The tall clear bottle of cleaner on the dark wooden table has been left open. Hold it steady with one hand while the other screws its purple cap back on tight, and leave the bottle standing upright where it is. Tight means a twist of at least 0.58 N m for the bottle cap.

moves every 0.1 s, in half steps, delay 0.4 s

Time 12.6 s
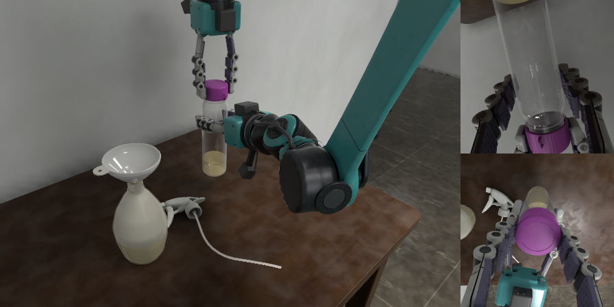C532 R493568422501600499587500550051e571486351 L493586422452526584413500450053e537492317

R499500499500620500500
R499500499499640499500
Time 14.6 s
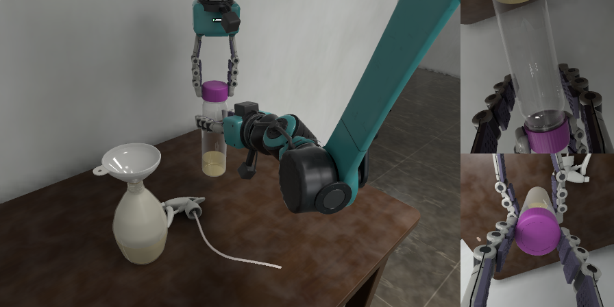C532 R493568423500600502400500508051e571486350 L493586422452526584413500450053e537492317

R501500496500650500500
R501500496500652500500
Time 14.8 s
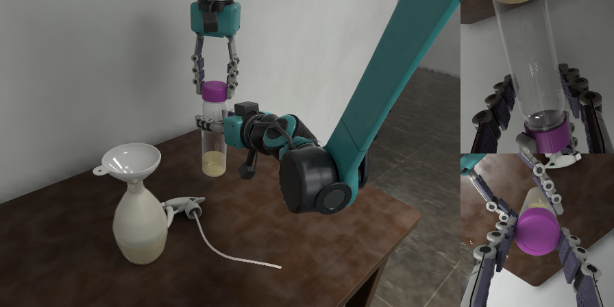C532 R493568423501600501414500551051e571486350 L493586422452526584413500450053e536492317

R501500496501646499500
R501500496501624499500
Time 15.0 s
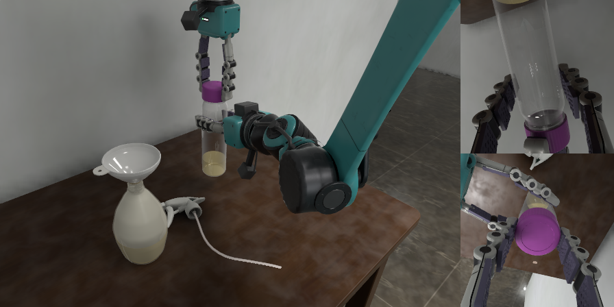C532 R494569423501600501443500582051e570486351 L493586422452527584413500450053e536492317

R501500496503596500527
R501500496501560501500
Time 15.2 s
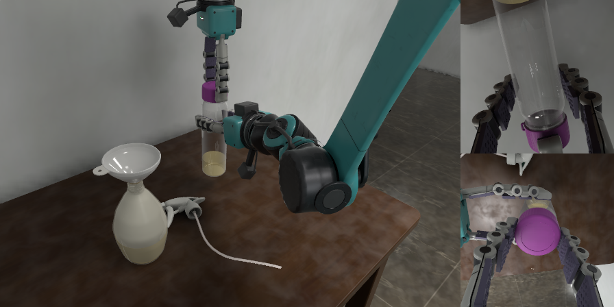C532 R494569423501600500485500599051e570486351 L493586422452527584413500450053e536492317

hold
R500498497500510500500
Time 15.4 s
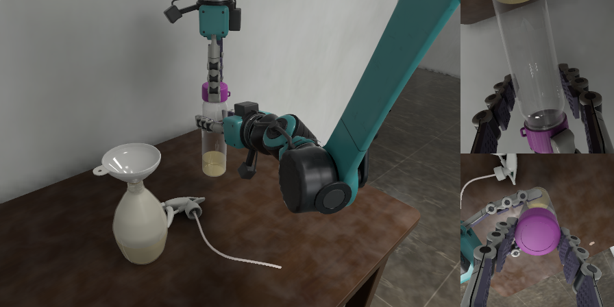C532 R494569423502600500524500597051e570486351 L493586422452527584413500450053e537492317

hold
hold
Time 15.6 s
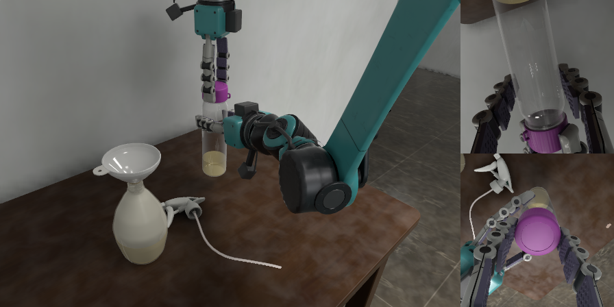C532 R494569422501600500544500590061e570486351 L493586422452526584413500450053e536492317

R500496497500494500500
R501496499500470500500
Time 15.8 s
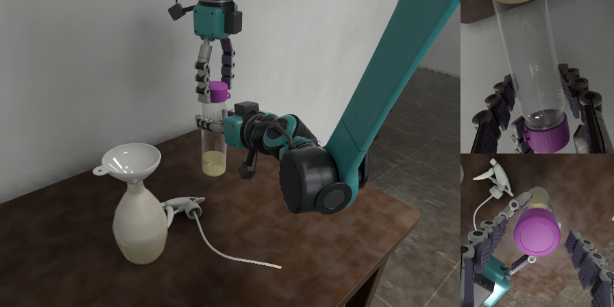C532 R494569422501600500548500588078e571486351 L493586422452526584413500450053e537492317

R501496499500440500500
R501496499500404500500
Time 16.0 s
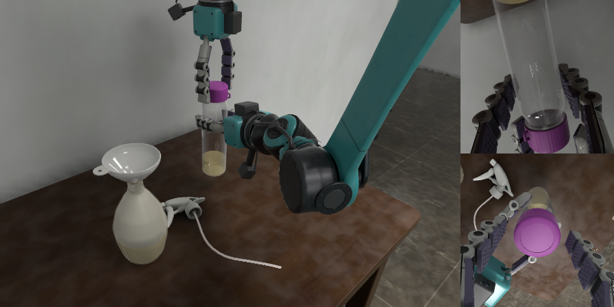C532 R494569422501600500548500587078e570486351 L493586422452526584413500450053e537492317

R500496500500378500500
R500496500500362500500
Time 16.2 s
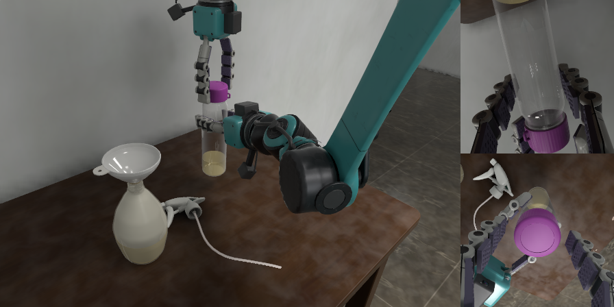C532 R494569422501600500544500590078e570486351 L493586422452526584413500450053e537492317

R500496500501356501500
R500496500499354501500
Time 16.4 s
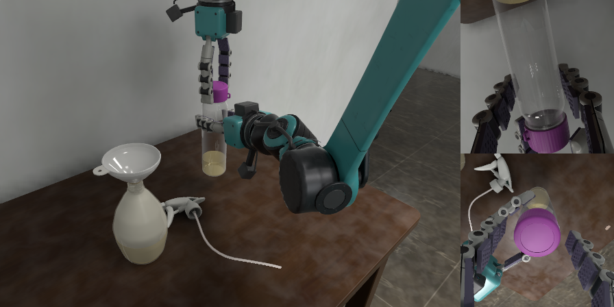C532 R494569422501600500520500598078e570486351 L493586422452526584413500450053e537492317

R500496500499354501500
R499496499499354501500
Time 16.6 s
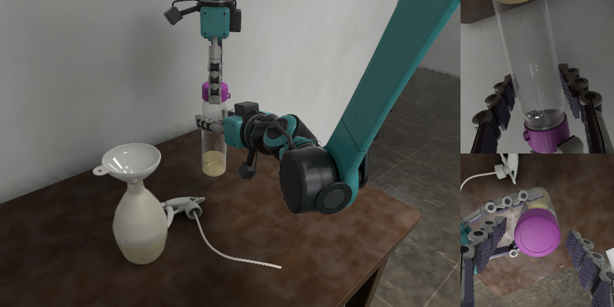C532 R494569423501600500480500598078e570486351 L493586422452526584413500450053e537492317

R499496499500354500500
R499496499500354500500
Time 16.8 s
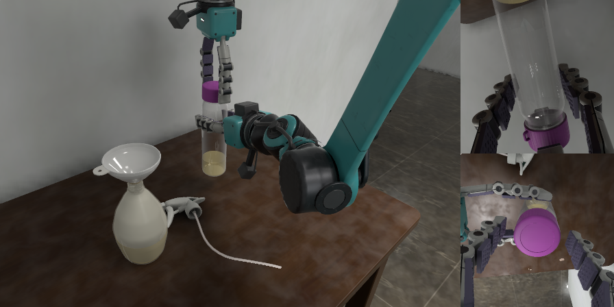C532 R494569423500600501441500581078e571486350 L493586422452526584413500450053e537492317

R497496497500354500500
R499496496500354500500
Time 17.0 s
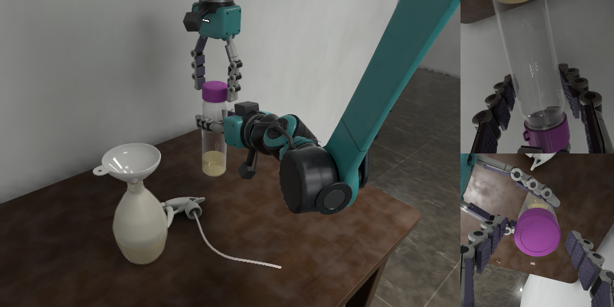C532 R493569423500600500412500548078e571486351 L493586422452526584413500450053e537492317

R499496496500356500500
R499496496500372500500
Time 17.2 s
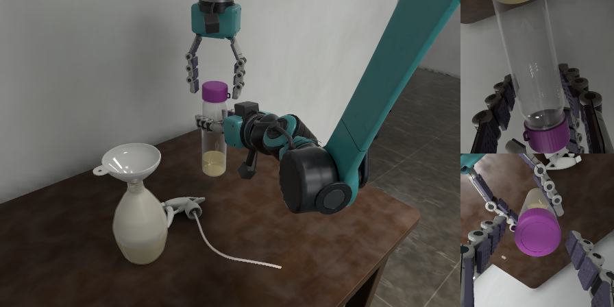C532 R493569423500600500400500507078e571486351 L493586422452526584413500450053e537492317

R499496496500396500460
R500498497500434500460
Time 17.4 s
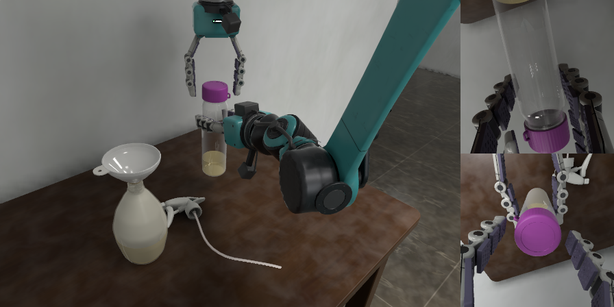C532 R493569423500600500407500464078e571486351 L493586422452526584413500450053e537492317

R500498497500468500460
hold
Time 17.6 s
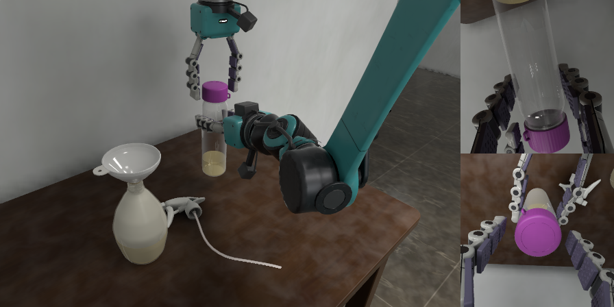C532 R493569423500600500429500430078e570486351 L493586422452526584413500450053e537492317

R500496497500498500460
R501496499500500500490
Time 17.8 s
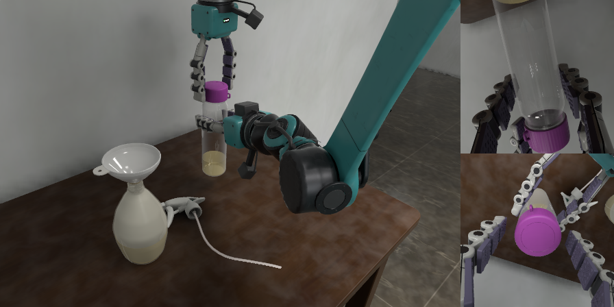C532 R493569423500600500448499415078e570487351 L493586422452526584413500450053e537492317

R501496499500504500490
R501496499500528500490
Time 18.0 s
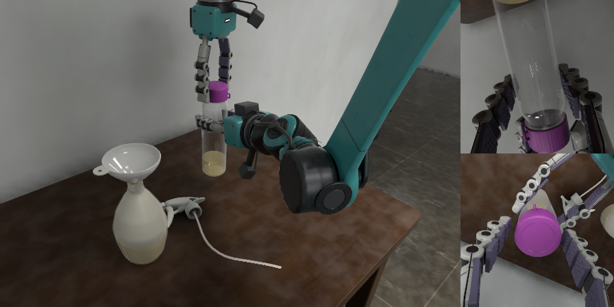C532 R493569423500600499452499412052e570487351 L493586422452526584413500450053e537492317

R501496499500558500500
R501496499500594500500
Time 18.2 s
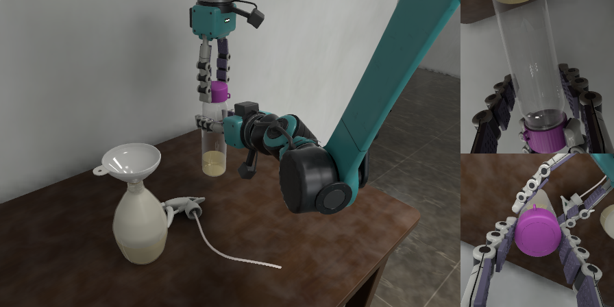C532 R493569423500600499452499412052e570487351 L493586422452526584413500450053e537492317

R503496497501620499500
R504498499501636499500
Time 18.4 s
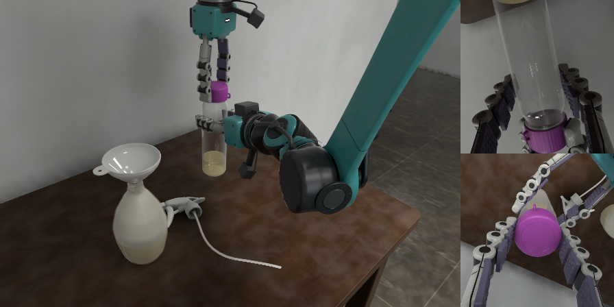C532 R493569423500600499448499415052e570487351 L493586422452526584413500450053e537491317

R504498499500642500500
R503498497500646500500
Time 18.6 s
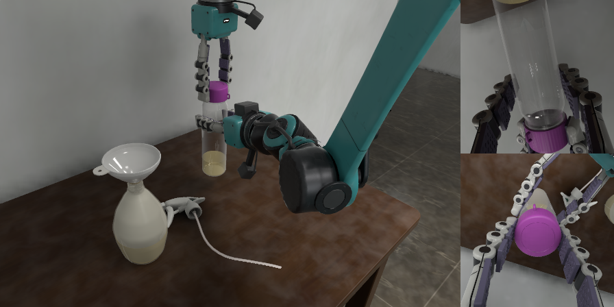C532 R493569423499600499429499430052e570487351 L493586422452526584413500450053e537491317

R503498497499642499500
R503496497499624499500
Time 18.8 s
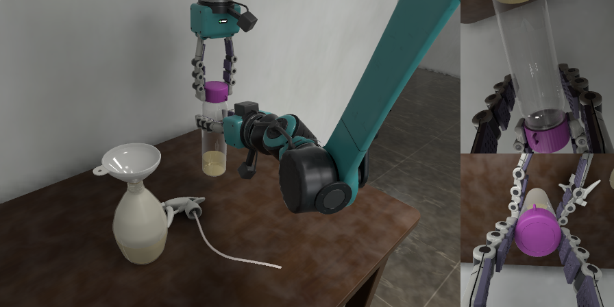C532 R493569423499600500407499462052e571486351 L493586422452526584413501450053e537491317

R503496497499600499500
R501496496500574500500
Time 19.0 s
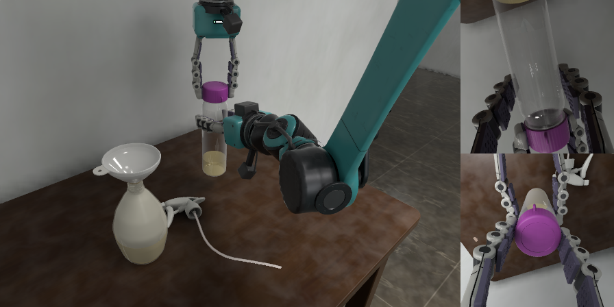C532 R493569423499600500400499504052e571486351 L493586422452526584413500450053e537491317

R501496496500554500500
R500496497500542500500
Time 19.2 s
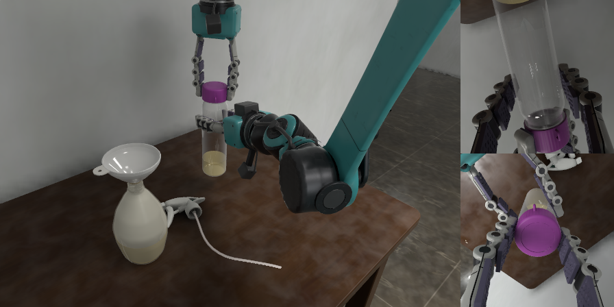C532 R493569423499600500410499543052e571486351 L493586422452527584413500450053e537491316

R500496497499534499500 L500496497501498501500
R500496497499532499500
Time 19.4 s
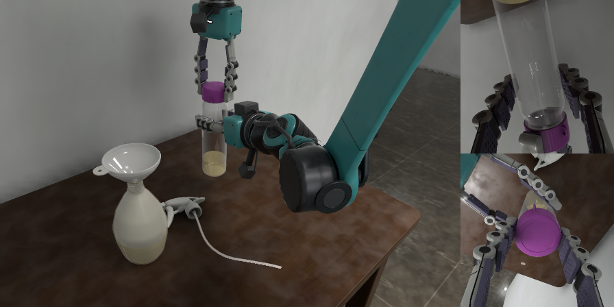C532 R494569423499600500423499563052e571486351 L493586422452527584413500450053e537491316

R500498497500528500500
hold
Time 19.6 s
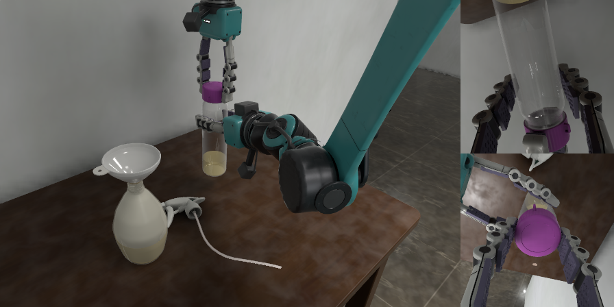C532 R494569423499600500431499573052e571485350 L493586422453527584413500451053e536491316

L500496497
hold
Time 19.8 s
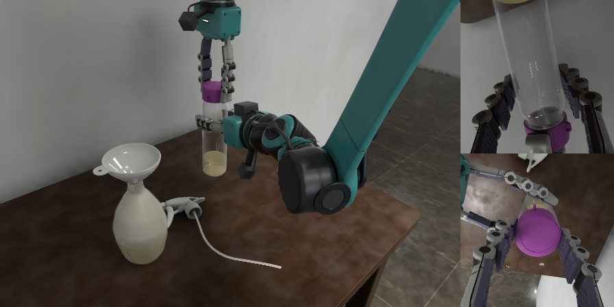C532 R494569423500600500438500578052e571486351 L493586422453526584413500451053e536491316

hold
R500496497500512500500
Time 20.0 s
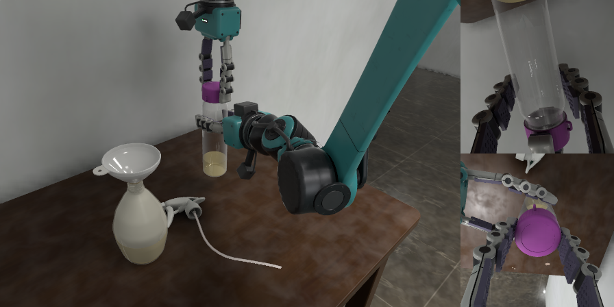C532 R494569423500600500442500582052e571486351 L493586422453526584413500451053e536492317

R500496497500518500500
R500496497500520500500
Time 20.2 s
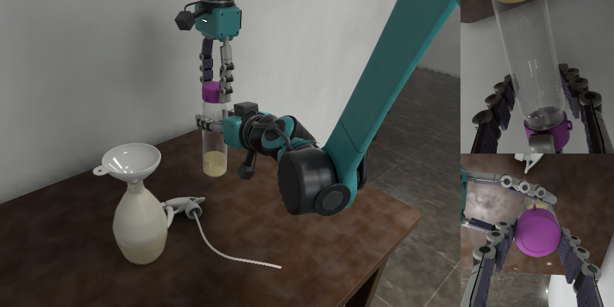C532 R494569423500600500443500582052e571486351 L493586422453526585413500451053e536492317

R500496497500520500500
R500496497501516501500
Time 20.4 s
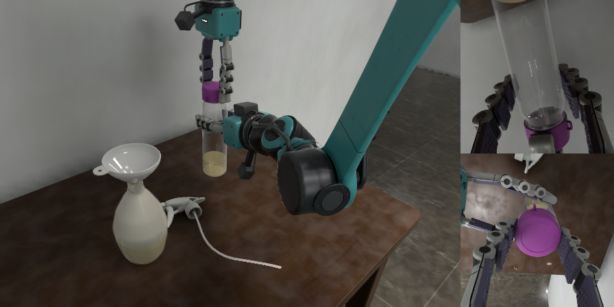C532 R494569423500600500444500583052e571486351 L493586422453526584413500451053e536492317

hold
hold
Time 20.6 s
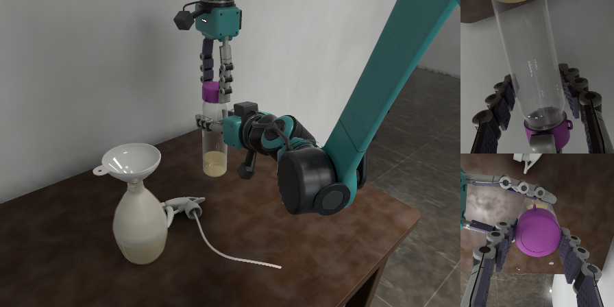C532 R494569423500600500447500585052e571486351 L493586422453526585412500452053e536492317

hold
R499498499500506500532
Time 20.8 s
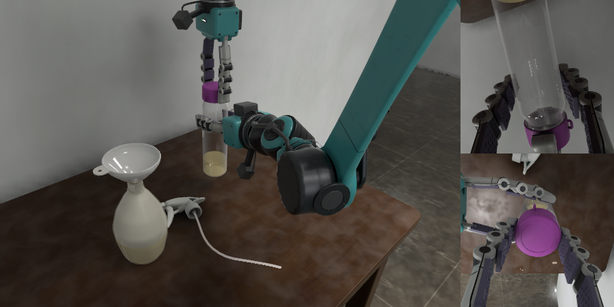C532 R494569423500600500451500587052e571486351 L493586422454526585412500452053e536492317

hold
hold
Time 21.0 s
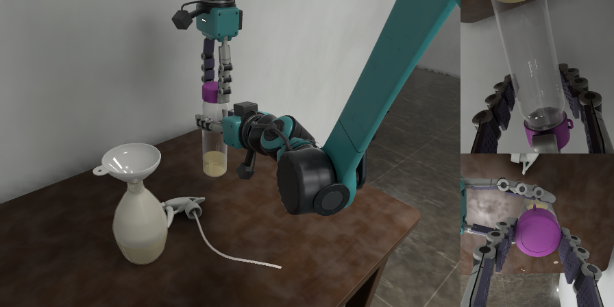C532 R494569423500600500451500587052e571486351 L493586422454526585412500452053e536492317

R501496499
hold
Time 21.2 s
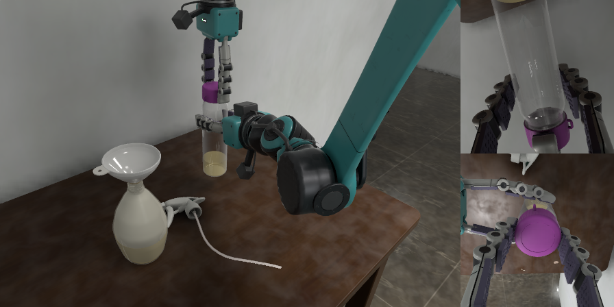C532 R494569423500600500452500587052e571486351 L493586422454526585412500452053e536492317

hold
R500494497
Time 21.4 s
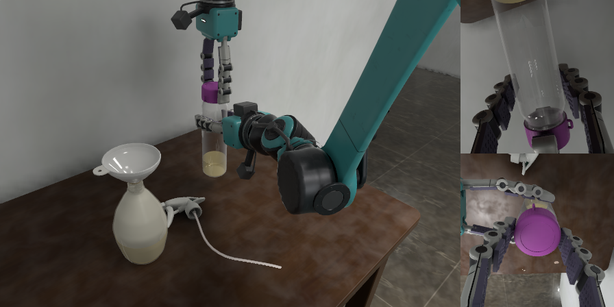C532 R493570423500600500453500588077e571486351 L493586422452526584413500450052e537492317

R500482497
R503466497 L499496499
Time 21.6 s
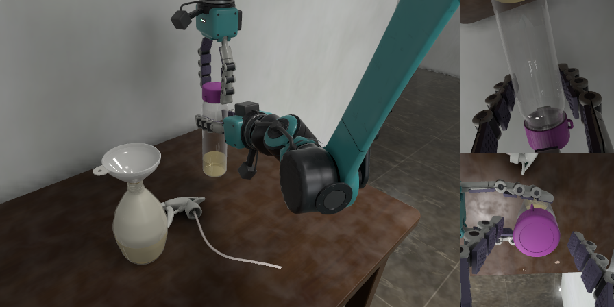C532 R494569423500600500453500589084e571486351 L493586422451526584414500450052e537492317

R511446506 L486494506
R523434517 L468492516
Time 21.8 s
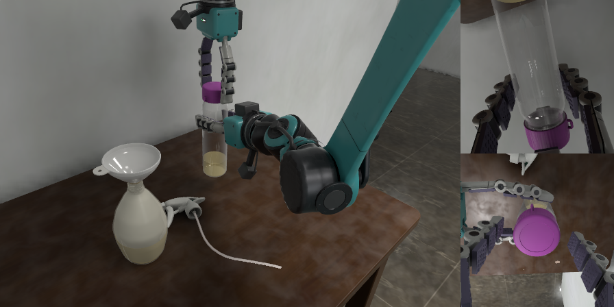C532 R494569423500600500454500589084e571486351 L493586422452526584413500450052e537492317

R545436537 L436488530500498500500
R562446551 L410488546
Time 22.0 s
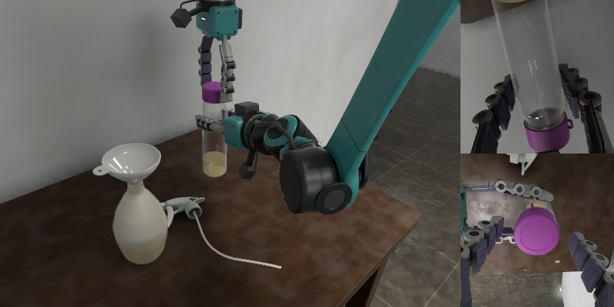C532 R494567423500600500454500589084e571486350 L493586422452526584413500450052e537492317

R564462552 L390488554500496500500
R554474542 L383490558
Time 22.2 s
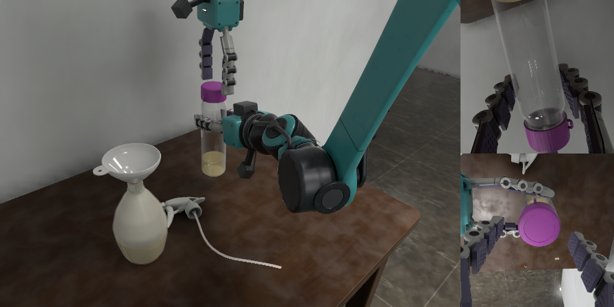C532 R495562424500600500454500589084e572484350 L491586423452526584413500450052e536492317

R533486524 L391502553
L407518546
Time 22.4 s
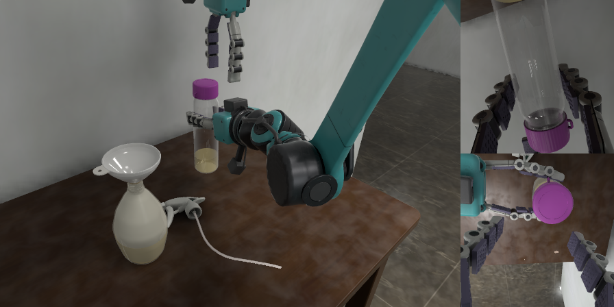C532 R500557428500600500454500589084e575483351 L484585427451526583414500449052e532493317

L431536533
R501496499 L453550521
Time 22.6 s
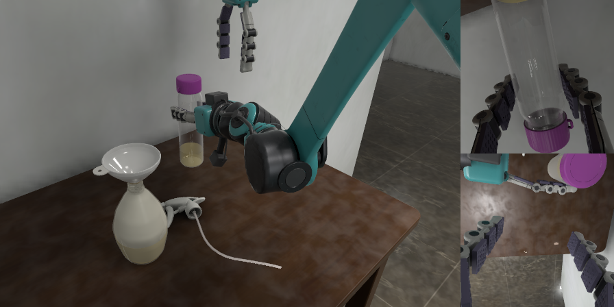C532 R505555433500600500454500589084e577483353 L474585432450527583414500448052e528496317

L470552513
L484546507
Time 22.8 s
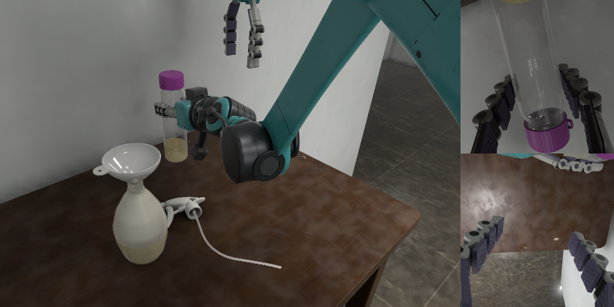C532 R507555434500600500454500589084e578482353 L465586437450526582415500448052e524500318

L492532503
L497520500500500500527
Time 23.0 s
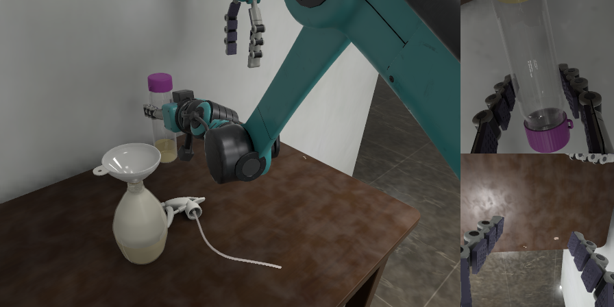C532 R507555434500600500454500589084e578482353 L460590439450526583415500448052e521505320

hold
L500502497
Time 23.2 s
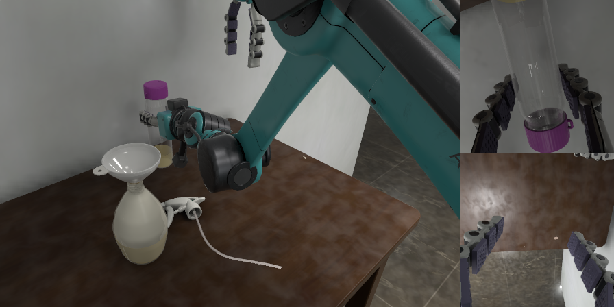C532 R507555434500600500454500589084e578482353 L459595440450526583414500448052e520510322

hold
L501498496
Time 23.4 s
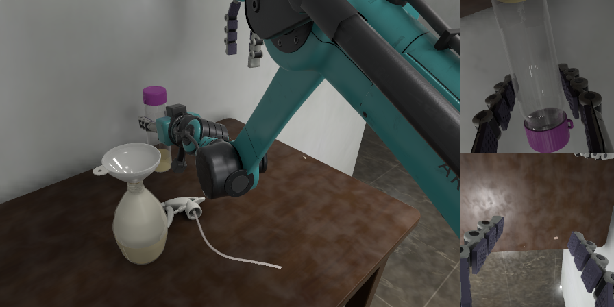C532 R507555434500600500454500589084e578482353 L458597440450526583414500448055e519512322

L508496486
L517492469
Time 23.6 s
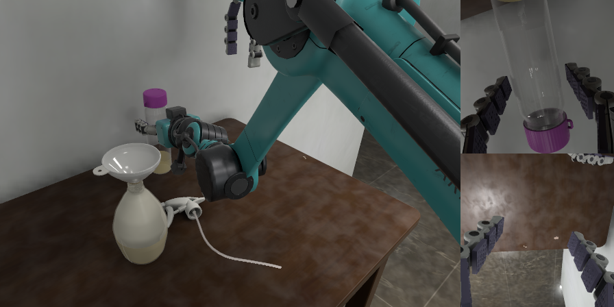C532 R507554434500600500454500589084e578483353 L458598440450526583414500448080e519513322

L534490443
L546488419
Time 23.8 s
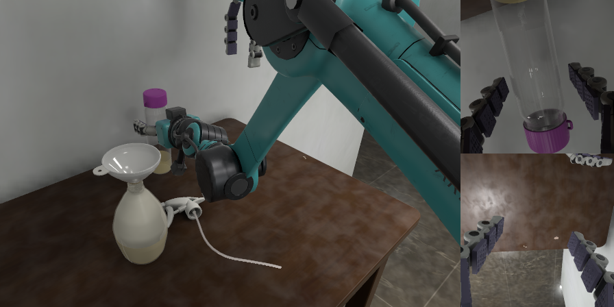C532 R507555434500600500454500589084e578483353 L458598440450526583414500448080e519513322

L556486404
L558486399
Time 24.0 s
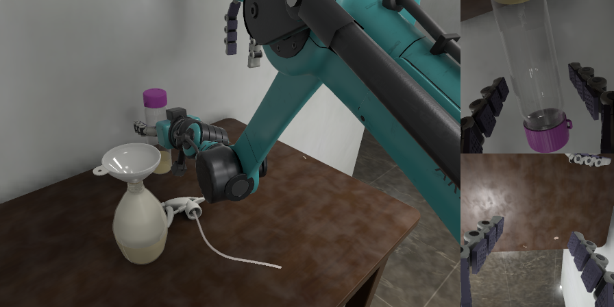C532 R507555434500600500454500589084e578483353 L459598438450526583414500448080e520511322

L551488412
L541490431
